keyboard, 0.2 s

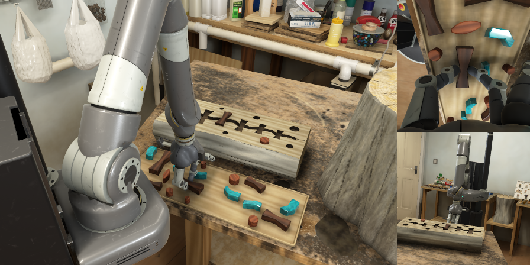R -37 760 814, 3 100 5, 48 -6 87, 18, tips 0 -22 176, 30 125 157, 0 20 178, -30 125 157. Base. Camera 794, 0 57 82, 100 0 0

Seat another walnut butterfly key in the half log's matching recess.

> f1 x18 thumb 0 3 0 middle 0 -3 0
